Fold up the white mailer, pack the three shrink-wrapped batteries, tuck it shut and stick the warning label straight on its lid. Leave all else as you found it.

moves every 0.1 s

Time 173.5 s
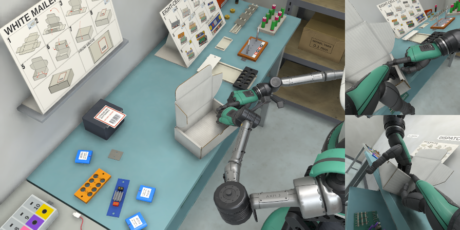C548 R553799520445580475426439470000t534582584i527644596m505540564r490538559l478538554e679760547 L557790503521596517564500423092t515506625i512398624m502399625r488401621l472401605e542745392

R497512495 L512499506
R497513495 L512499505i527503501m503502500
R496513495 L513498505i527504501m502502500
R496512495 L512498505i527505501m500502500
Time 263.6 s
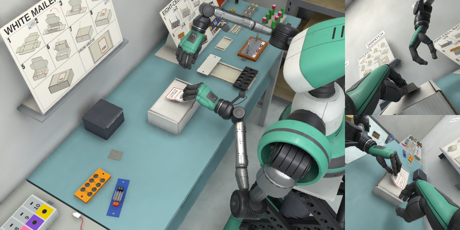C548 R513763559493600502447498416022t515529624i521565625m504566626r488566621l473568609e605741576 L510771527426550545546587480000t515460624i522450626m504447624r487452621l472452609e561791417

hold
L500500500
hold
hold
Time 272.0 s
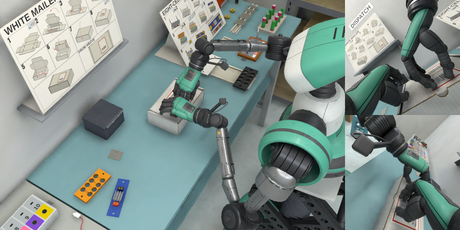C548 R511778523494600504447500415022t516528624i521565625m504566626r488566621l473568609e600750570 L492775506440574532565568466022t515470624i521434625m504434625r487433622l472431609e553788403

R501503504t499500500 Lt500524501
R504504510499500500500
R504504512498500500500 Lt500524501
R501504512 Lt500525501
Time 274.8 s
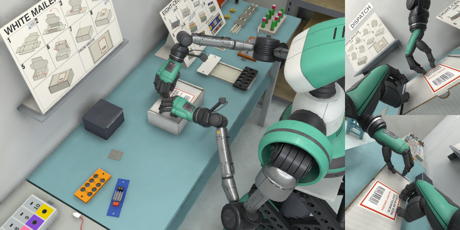C548 R492777533493600503447499415025t513528624i521568625m504568626r488569621l473571609e586746562 L492774506440574532565568466031t516476625i521430625m504430625r487430622l472427609e553788404

R500482502t502483500i500521499m500514500r500515500l500514500 L499484499t500548494i500483500m500484500r500483500l500485500
R502478503500501500500t501480500i500518500m500516500r500517500l500517499 L500480498t500548490i500483500m500483500r500483500l500484499e490496504
R506479506500503500500t500483500i500513500m500515500r500514500 L499479493499501499500t502534490m500488500r500487500
R511481511500505499500i500506500r500509500 L497478486498502497500t501517493l501494499
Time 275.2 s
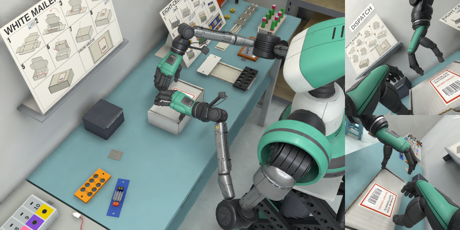C548 R494768535493600503445499417067t515506624i521589625m504587626r488588622l473589609e587743564 L491765504442575532566566464096t517526617i521411625m504411625r487411622l472409609e549786405

R516482517500508498500i500502500 L494478477496503493500t501486504
R521482522500512497500 L491479468494504490500t499474508
R526484527500515497500 L489481461493506488500t500474507
R529485529500516496500 L489483458492507487500t500483503
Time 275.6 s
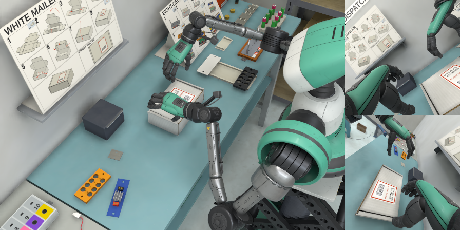C548 R502762543496600504433501426072t515503624i521590625m504590626r488590621l473590609e595741571 L488758492454584529571554456079t517504624i521411625m504410625r487410622l473408608e542781399

R530487530500516496500 L489486456492507487500t498492501e483478472
R530488531500517496500 L489488456491507487500e485478473
R530490531500517496500 L492491466493506490500
R530491531499517496500e532491514 L497496483496503494500
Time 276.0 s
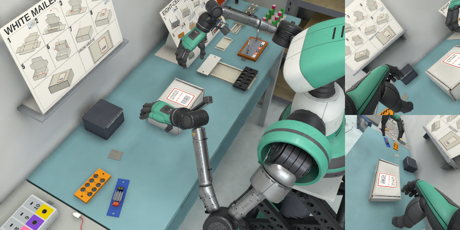C548 R515757556503600504417504445072t515503624i521590625m504590626r488590621l473590609e609740578 L484753474471593522574536443071t515497625i521411625m504410625r487410622l473408608e536773388

R524494524499513497500
R512497512500506498500 L501500501
hold
hold
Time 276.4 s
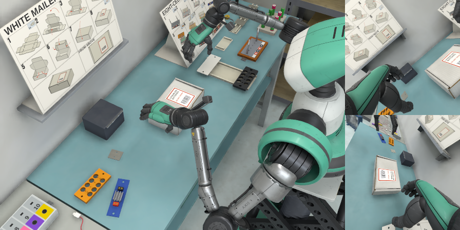C548 R521755562506600503411507455072t515503624i521590625m504590626r488590621l473590609e616738581 L485753473473594521574534442071t515497625i521411625m504410625r487410622l473408608e536772388

R499500500
hold
hold
hold
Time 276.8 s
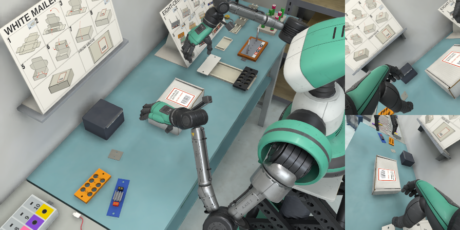C548 R521755563506600503411507455072t515503624i521590625m504590626r488590621l473590609e615737580 L485753473473594521574534442071t515497625i521411625m504410625r487410622l473408608e535772388

hold
hold
hold
hold
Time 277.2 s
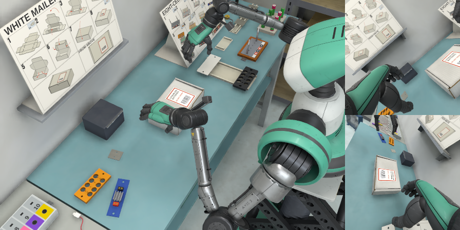C548 R521755563506600503411507455072t515503624i521590625m504590626r488590621l473590609e615738580 L485753473473594521574534442071t515497625i521411625m504410625r487410622l473408608e536772388

hold
hold
hold
hold
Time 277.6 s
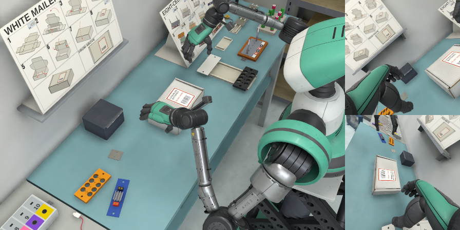C548 R521755563506600503411507455072t515503624i521590625m504590626r488590621l473590609e615738580 L485753473473594521574534442071t515497625i521411625m504410625r487410622l473408608e536772388

done
